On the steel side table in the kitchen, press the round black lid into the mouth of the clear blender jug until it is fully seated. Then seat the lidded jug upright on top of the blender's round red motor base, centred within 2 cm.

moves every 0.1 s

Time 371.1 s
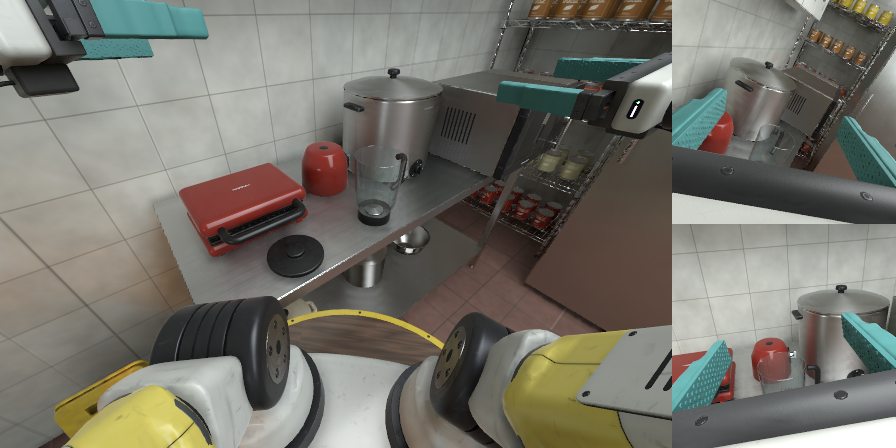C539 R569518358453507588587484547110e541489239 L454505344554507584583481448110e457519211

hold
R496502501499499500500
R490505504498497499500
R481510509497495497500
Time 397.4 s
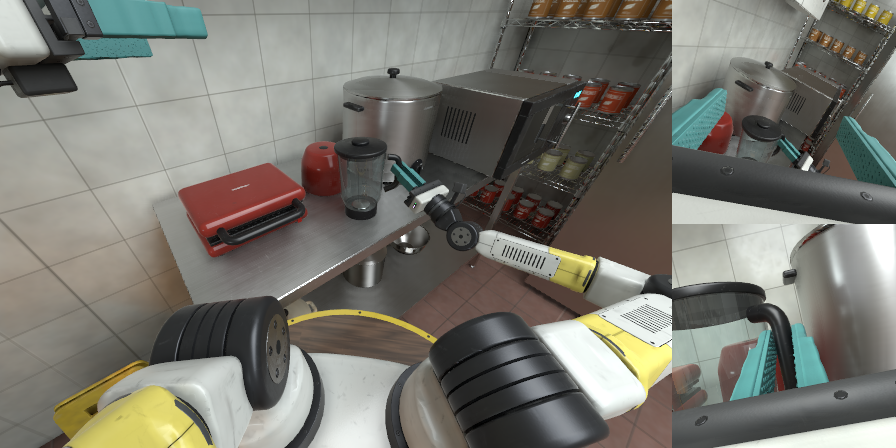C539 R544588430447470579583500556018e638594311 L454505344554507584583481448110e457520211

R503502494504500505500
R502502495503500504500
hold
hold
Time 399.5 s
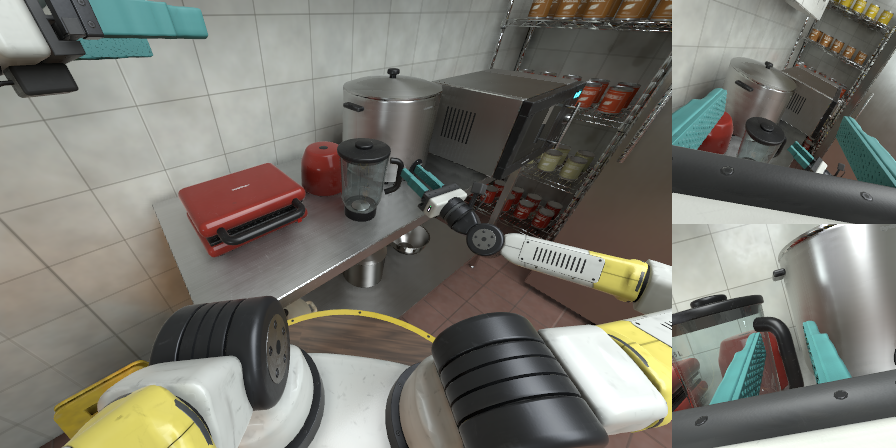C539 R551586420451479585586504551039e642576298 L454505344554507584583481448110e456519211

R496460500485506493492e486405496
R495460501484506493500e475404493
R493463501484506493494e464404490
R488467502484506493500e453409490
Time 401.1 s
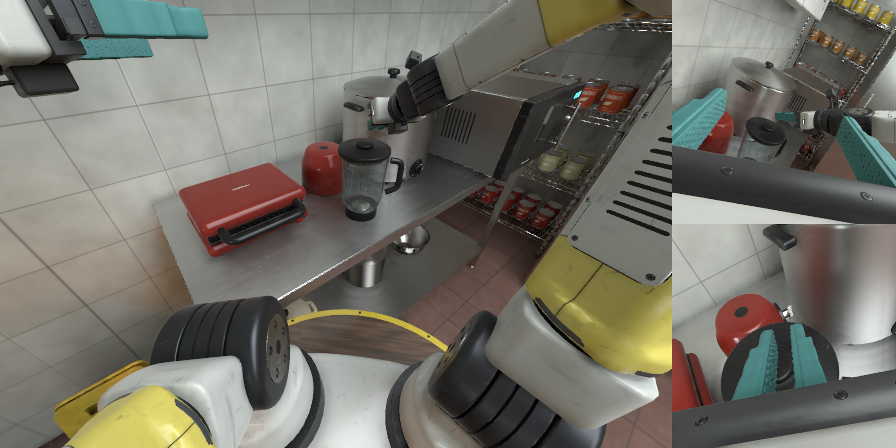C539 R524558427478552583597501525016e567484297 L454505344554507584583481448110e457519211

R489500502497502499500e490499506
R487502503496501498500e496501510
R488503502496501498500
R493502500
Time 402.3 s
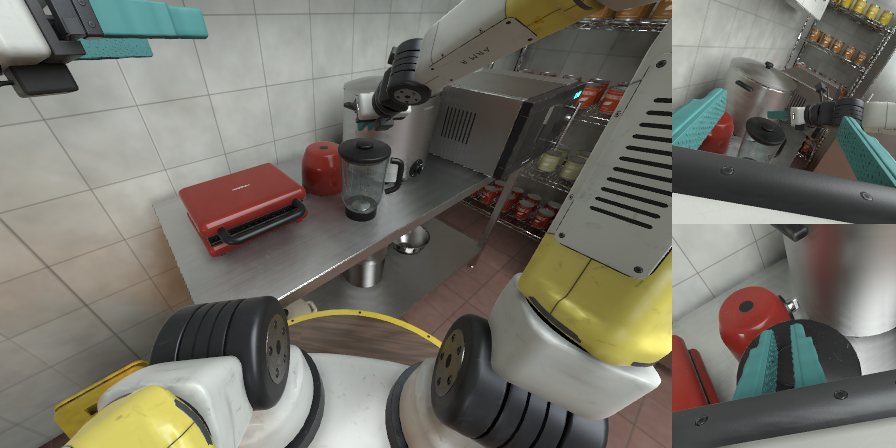C539 R519559429481558580597500523016e564484301 L454505344554507584583481448110e457519211

hold
hold
R501505498
R501512498
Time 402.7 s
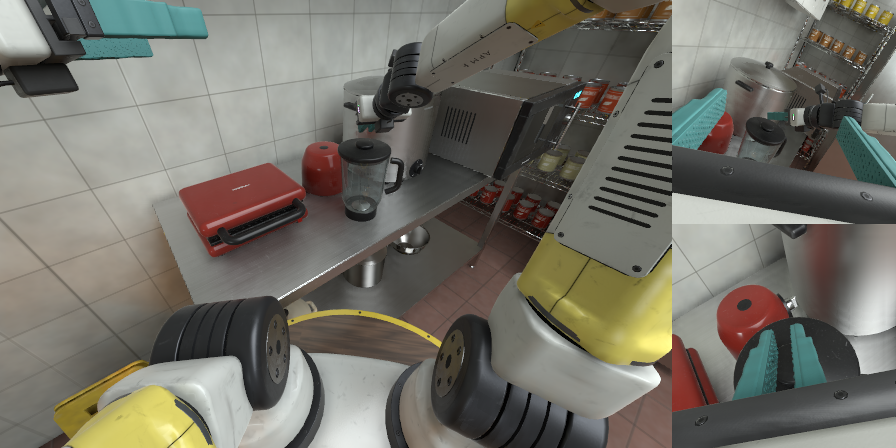C539 R519561429482558580597500523016e564484301 L454505344554507584583481448110e457519211

R501515498
R501516498
R500514498
R501512499
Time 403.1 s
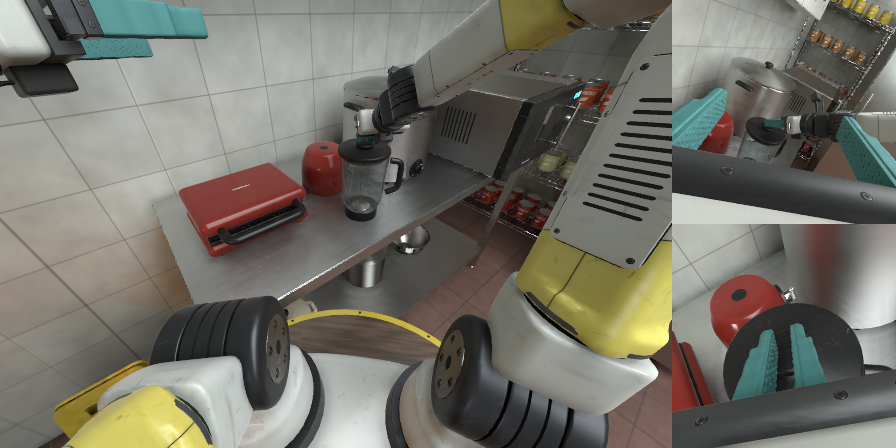C539 R519567428481557580597500523016e565485305 L454505344554507584583481448110e457519211

R501511499
R501515498
hold
hold
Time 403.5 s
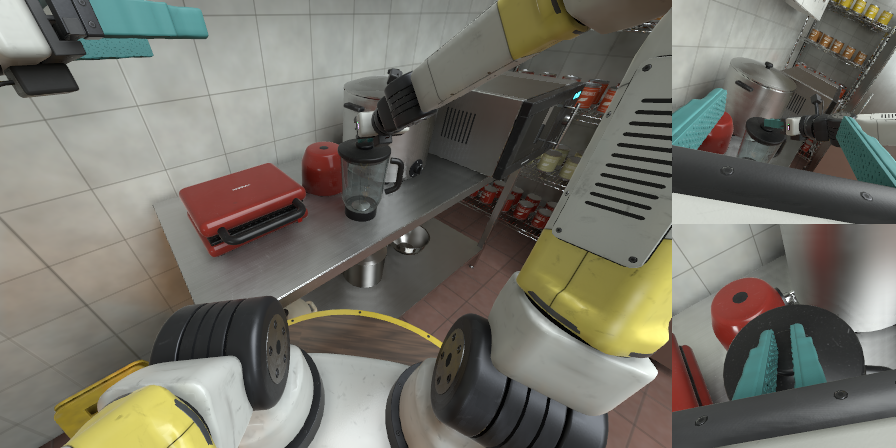C539 R519567429481555581597500523016e567486306 L454505344554507584583481448110e457519212

hold
R501517499
hold
R502518498
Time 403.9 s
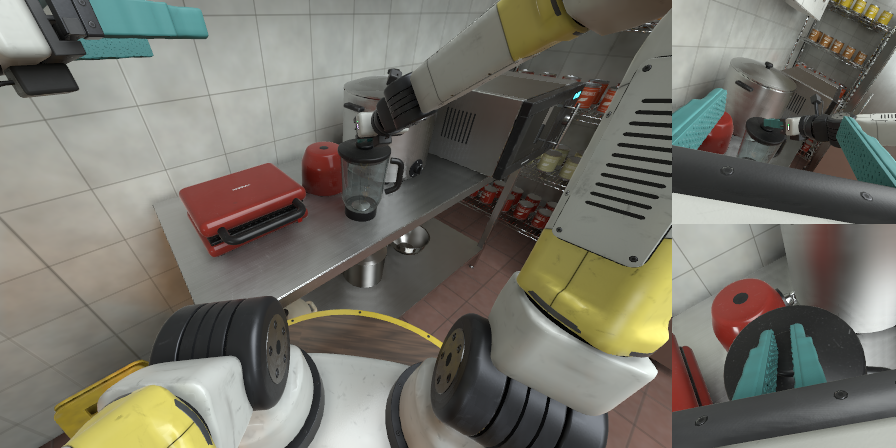C539 R519567429481555582597500523016e567486306 L454505344554507584583481448110e457519212

R502517498
R502513498
R502506498
R502496499
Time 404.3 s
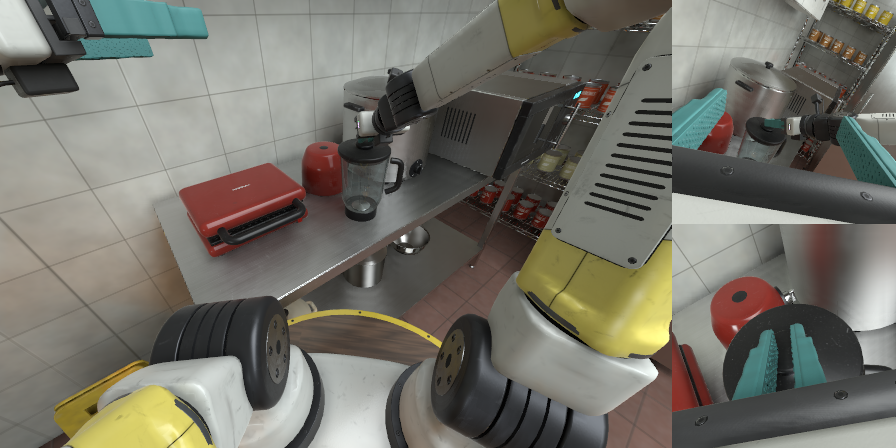C539 R520567428481556580597500523016e566485305 L454505344554507584583481448110e457519211

R501485499
R500480499
R499484498
R500491499
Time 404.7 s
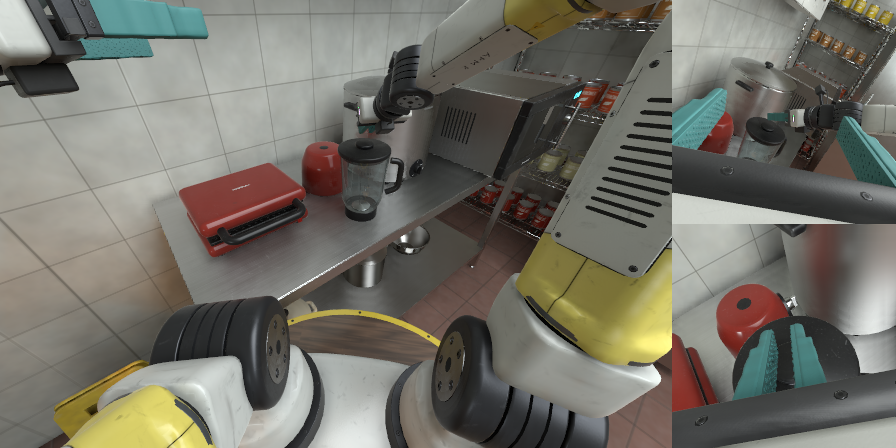C539 R519560429481557580597500523016e563484301 L454505344554507584583481448110e457519211

hold
hold
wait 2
Re507502502
Re512503504
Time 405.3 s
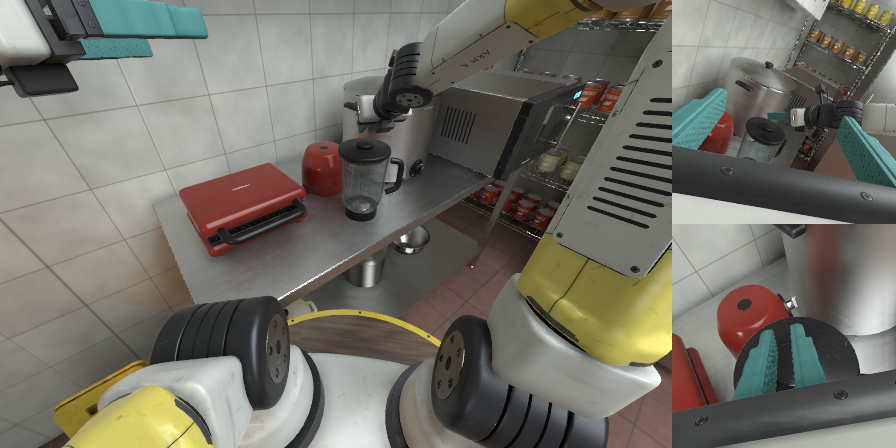C539 R519560428481558580597500523016e564484301 L454505344554507584583481448110e457519211

Re514504504
Re514505505
Re516506506
Re519507507
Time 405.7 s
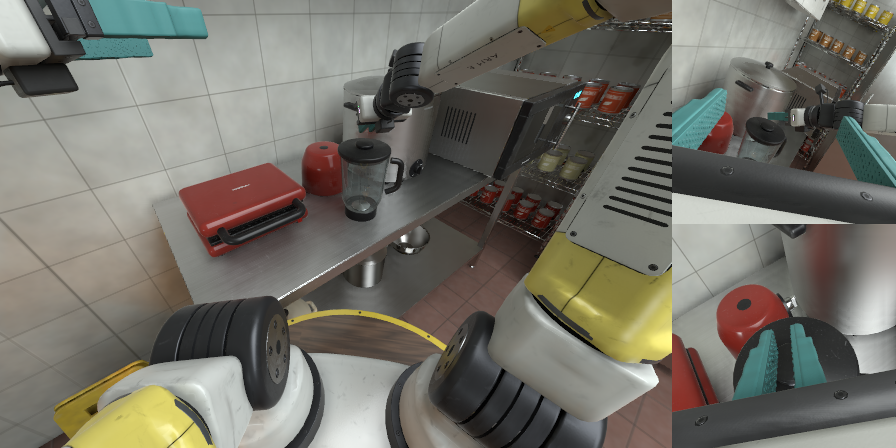C539 R519560428481558580597500523016e571486303 L454505344554507584583481448110e457519211

Re522509509
R500500499e524511511
Re527514513
Re530518515
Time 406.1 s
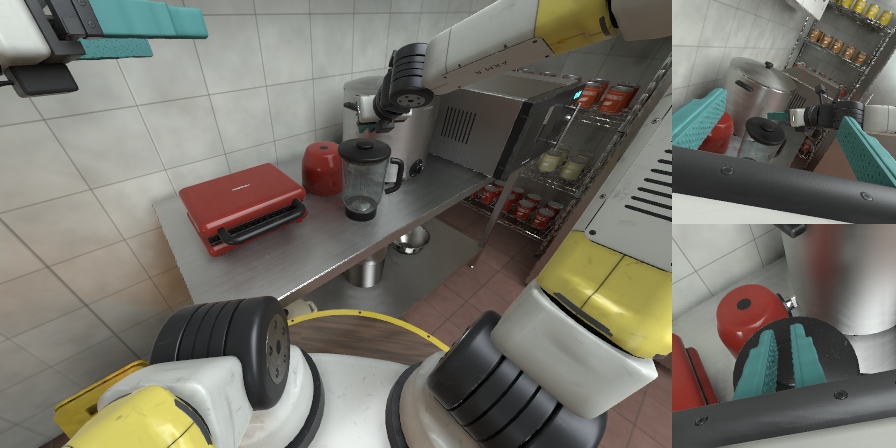C539 R519560428481558580597500523016e581491308 L454505344554507584583481448110e457519211

Re532521518
Re532525520
Re532528522
Re530531523
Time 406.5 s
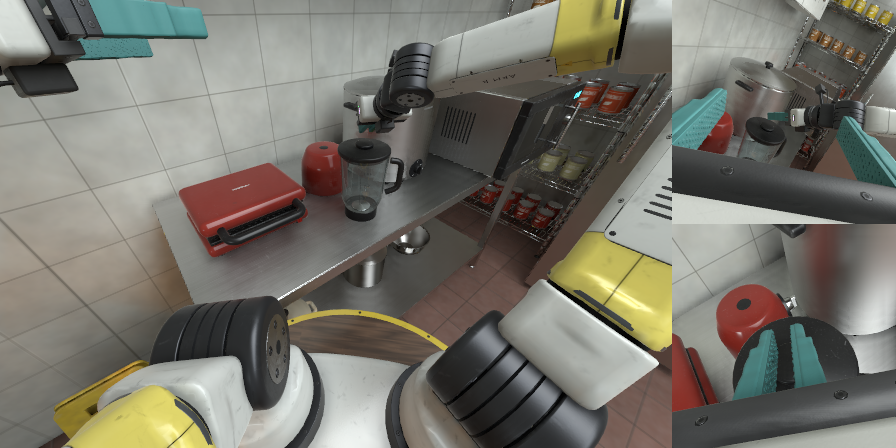C539 R519560428481558580597500523016e595501316 L454505344554507584583481448110e457519211

Re527533524
Re523532523
R500499499e513520514
Re504506505
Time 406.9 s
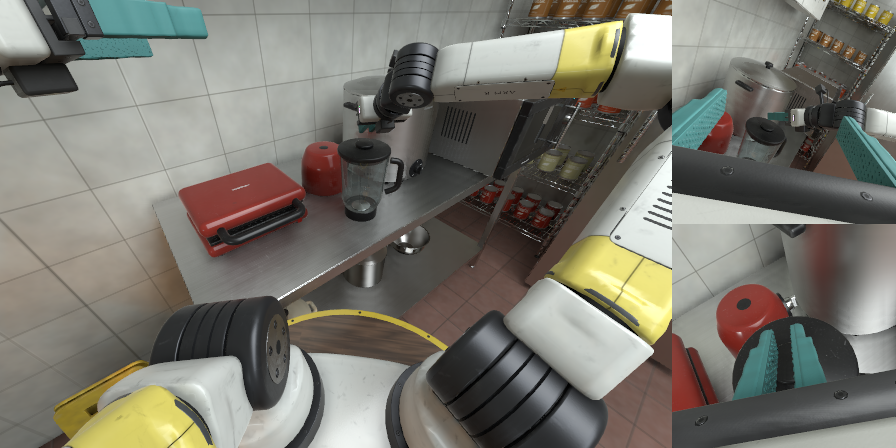C539 R519560428481558580597500523016e604513324 L454505344554507584583481448110e457520211

hold
hold
hold
R507501495500501500500
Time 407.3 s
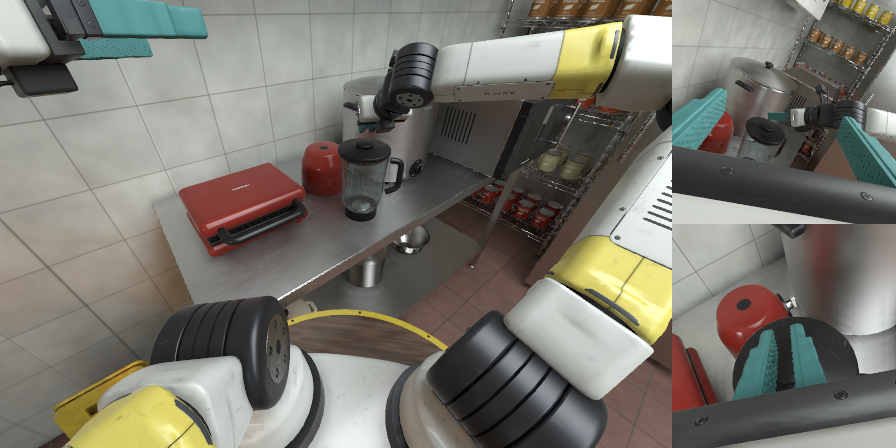C539 R520560428481558580597500523016e604513325 L454505344554507584583481448110e457520211

R515502490499502500508
R527504484499503500500
R536506480499504500517e521504472
R543508477498504500500e524507468
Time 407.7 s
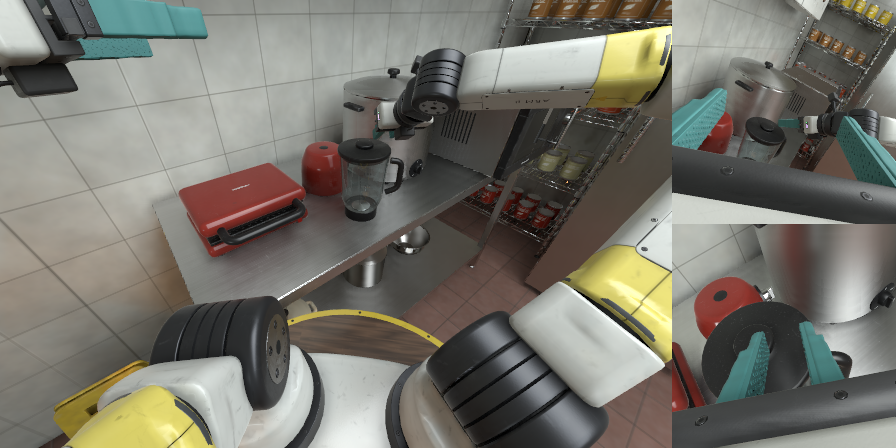C539 R533563421485559580598500518033e611514315 L454505344554507584583481448110e457520211

R545512476497505499509e524508466
R541523478497506499500
R533534484496507499500
R517540493497506500500
